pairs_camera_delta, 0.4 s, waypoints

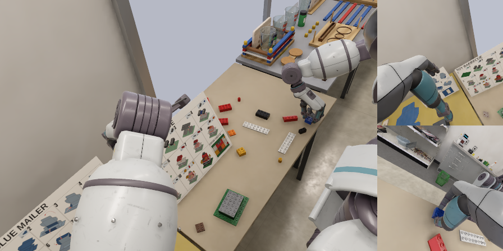R 571 -35 1314, 15 68 72, 67 46 -58, 12, tips 21 34 153, 23 80 155, 9 54 85. L -125 76 695, 12 66 74, 76 42 -50, 119, tips 22 14 152, 30 -130 154, 6 -130 154. Base. Camera 1052, -12 -66 -74

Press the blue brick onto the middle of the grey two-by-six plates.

R: position x=-70 y=+10 z=-79 rotation rx=+1.7 ry=+7.7 rz=+8.6 grip=-12 thumb thumb_x=+2 thumb_y=+18 thumb_z=-5 index index_x=+3 index_y=-17 index_z=-5 middle middle_x=+0 middle_y=+0 middle_z=-5 | L: position x=+0 y=+0 z=+0 | base forward=+0 left=+0 turn_left=+0.0
